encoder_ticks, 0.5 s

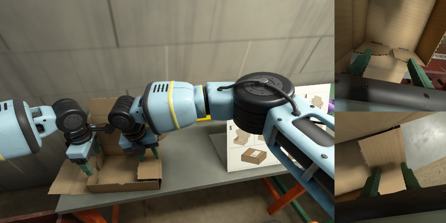R joints 116 2 -106 77 94 -88 81, 494 -6 92, -3 -23 -97, -12 -97 23, 44. L joints 112 37 -100 95 88 -79 -38, 518 185 84, -1 0 -100, -99 11 1, 77. Torso joints 433. Base. Head -10 40. Camera 181 -15 553, 76 -13 -64, -17 -98 0
3367,2073,840,2924,3116,1048,2971,44,3317,2467,911,3129,3048,1146,1616,77,433,0,0,2048,1934,2503

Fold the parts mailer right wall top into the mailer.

3366,2171,788,3131,2869,1212,3151,60,3304,2464,904,3120,3046,1153,1610,78,432,0,0,2048,1936,2503
